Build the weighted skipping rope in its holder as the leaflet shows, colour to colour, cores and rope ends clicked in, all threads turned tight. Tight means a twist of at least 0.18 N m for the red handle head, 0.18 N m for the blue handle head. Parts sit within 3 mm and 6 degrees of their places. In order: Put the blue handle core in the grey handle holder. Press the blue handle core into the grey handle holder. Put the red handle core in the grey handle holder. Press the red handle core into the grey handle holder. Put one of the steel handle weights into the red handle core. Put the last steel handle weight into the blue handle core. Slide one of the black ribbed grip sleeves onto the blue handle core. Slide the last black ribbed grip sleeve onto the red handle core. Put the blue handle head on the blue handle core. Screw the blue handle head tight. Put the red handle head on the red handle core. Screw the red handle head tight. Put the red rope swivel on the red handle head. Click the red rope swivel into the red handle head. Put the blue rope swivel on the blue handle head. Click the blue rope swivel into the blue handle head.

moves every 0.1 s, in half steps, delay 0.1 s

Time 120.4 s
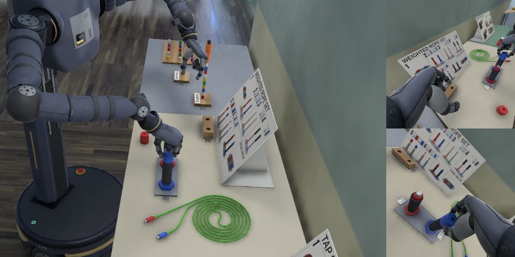C534 R500712521500600501600500506017t514525624i515568625m507545563r490542556l478542551e406650482 L517690619476588459414500551032t514486624i515421626m506457574r490460566l478461560e481638727

R496500501498550499500t502511498i502487497r500501500
R498500501498528499500t500502500i500497500r500501500
R498500501499512502500t499499500i500501500r500499500
Rt500498500i500502500r500499500
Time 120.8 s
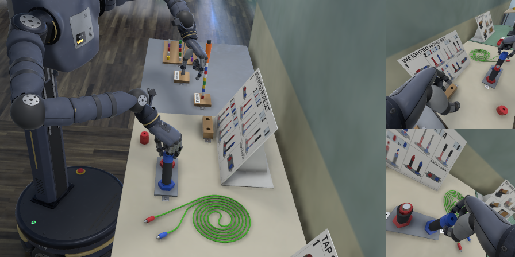C534 R500712521500600500597500477018t514524624i514569626m507545563r490543556l478542551e408653483 L517690619476588459414500551032t514486624i515421626m506457574r490460566l478461560e481638727

R498502499500500500500t500496500i500502500
Rt500494500i500505500m500500501r500500501l500500501
Rt501496500i501506499m500499505r500500503l500498504
Ri501504499m500500506r500499503l500499503
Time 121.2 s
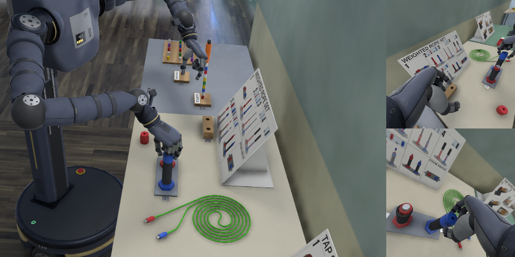C534 R500713521500600500597500476025t514519624i514574626m507545564r490541557l478542552e407654483 L517690619476588459414500551032t514486624i515421626m506457574r490460566l478461560e481638727

R500498500500494500500i500501500m499500506r500499506l501499505
R500498500500476500500m499500506
R500500500500458500500m500499505r500500504l500500503e488482493
R498500499500444500500l500500502e492460490
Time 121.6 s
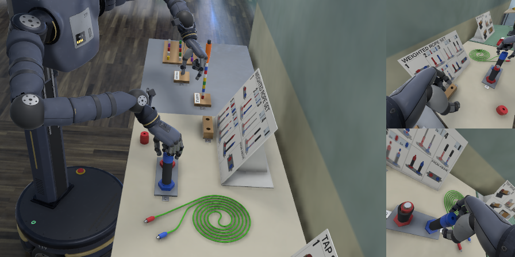C534 R500712521500600500599500488027t515518624i515576626m506544572r490540563l478540557e406652483 L517690619476588459414500551032t514486624i515421626m506457574r490460566l478461560e481638727

R498500501500436500500r500500502e499442489
R500498500500432500500r500500502
R501498498500432500500l501499501
R501500498502434501500
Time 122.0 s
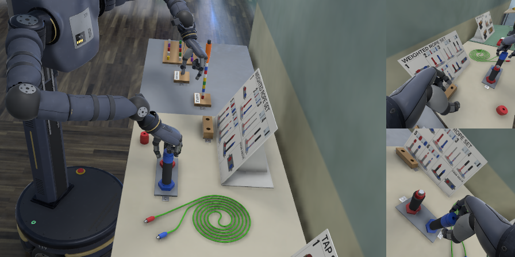C534 R500712521499600499594501534027t515518624i515576626m507543574r490540566l478540559e407644481 L517689619476588459414501551032t514486624i515421626m506457574r490460566l478461560e481638727

R501500498502432501500e523502506
R500500500501426498500
R501498502501418498500
R501498504502410501500
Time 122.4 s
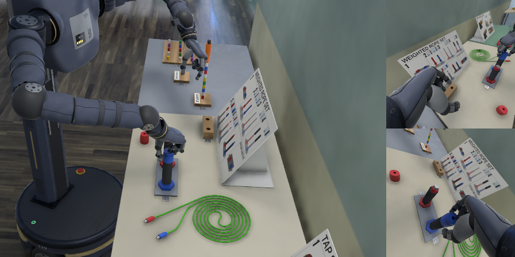C534 R500713520500600499565500576027t515518624i515576626m507543574r490540566l479539560e413647484 L517690619476588459414501551032t514486624i515421626m506457574r490460566l478461560e481638727

R499500502502402501500e573516536
R500500500500396500500
R502500501500394500500
R499500502498392501500e597496563
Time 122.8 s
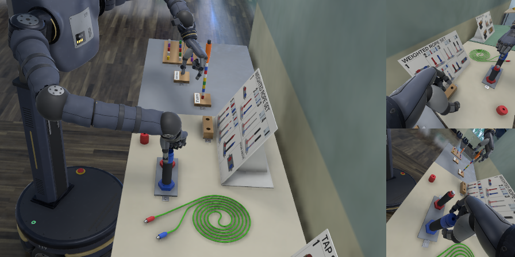C534 R500712521500600501499499600027t515518624i515576626m507543574r490540566l479539560e430650493 L517690619476588459414500551032t514486624i515421626m506457574r490460566l478461560e481638727

R500498500498392499500
R501498498498394499500
R501500498498394501500
R501500498498398501500t500504500i500494500e553484558
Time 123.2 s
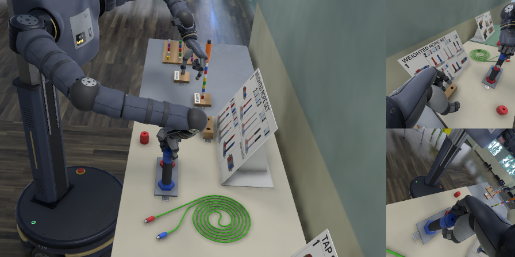C534 R500712521501600501429500570027t515518624i515576626m507543574r490540566l479539560e446649507 L517690619476588459414500551032t514486624i515421626m506457574r490460566l478461560e481638727

R501500498496406501500
R501498498496426501500t500504501i500494500
R498500499498454501500t500503501i500494500
R499500498498478499500t500504500i500494500
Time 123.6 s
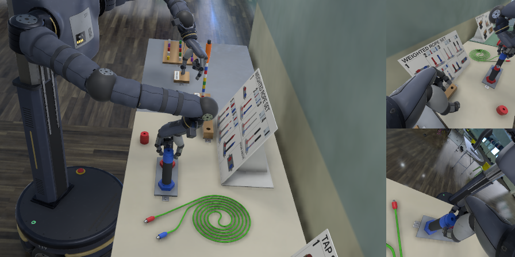C534 R500712521500600500401500517020t515522625i515570626m507543574r490540566l479539560e451646513 L517690619476588459414500551032t514486624i515421626m506457574r490460566l478461560e481638727

R501500498498496499500t500502499i500498499
R501500498500518500500t500508498i501492498m500500499r500500499l500500499
R500502500500546500500t501515497i503485496m500500497r500500497l500500497
R500500500500570500500t501520495i503480494e482506481
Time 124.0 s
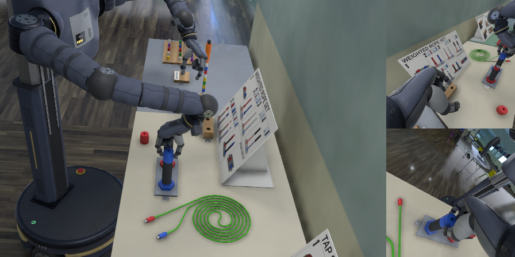C534 R500712521500600500402500521017t514523624i515568625m507544573r490540565l479539559e450647512 L517690619476588459414500551032t514486624i515421626m506457574r490460566l478461560e481638727

R498500499500588500500t502519495m500500497r500500497l501500497
R498502499500598500500t503519495m500500497r500500497
R498502499501600498500m500500497l501501498e440508438
R499500498501602498500m500500497r500500497l500501498
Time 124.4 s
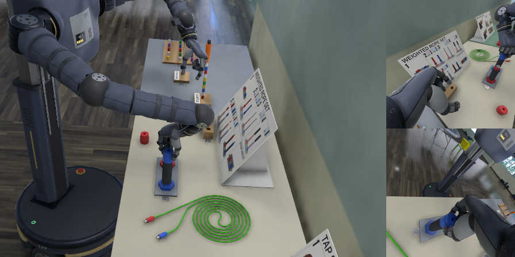C534 R500713521500600500435500576016t514524624i515567625m507544569r490540561l479539555e442649503 L517690619476588459414500551032t514486624i515421626m506457574r490460566l478461560e481638727

R498500499500602500500
R499502498500602500500m500500497r500501497l500500498e413500437
R499502498501602498500
R498502499501602498500t504519495m500500497r500501498l500501498
